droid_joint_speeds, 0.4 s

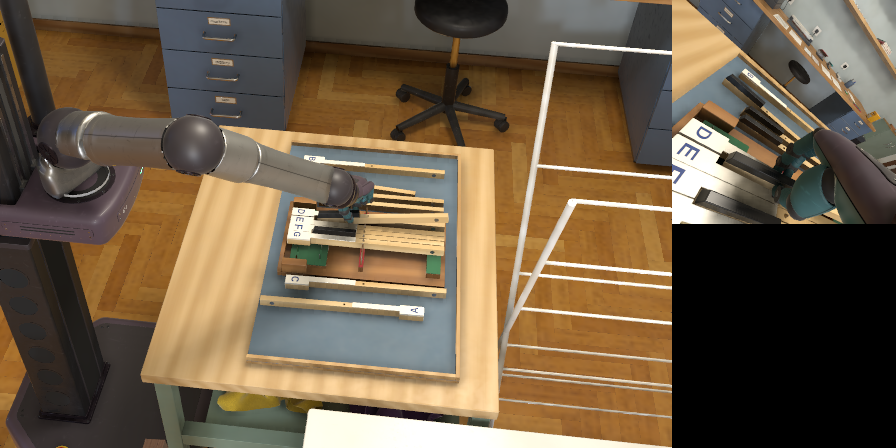R joints 27 66 44 87 3 28 -95, 591 146 78, 13 6 -99, 13 99 8, 6, tips 14 35 124, 24 56 125, 8 57 125, -10 43 56, -22 42 51. Torso joints 722. Base. Camera 685 -1218 1456, -6 69 -72, 99 11 2

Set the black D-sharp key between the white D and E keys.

[0.02, 0.03, 0.02, 0.02, -0.01, -0.04, -0.04, 1.00, 0.000, 0.000, 0.000, 0.000, 0.000, 0.000, 0.000, 0.000, 0.000, 0.000, 0.000, 0.000, 0.000, 0.000, 0.000, 0.000, 0.000, 0.000, 0.000]
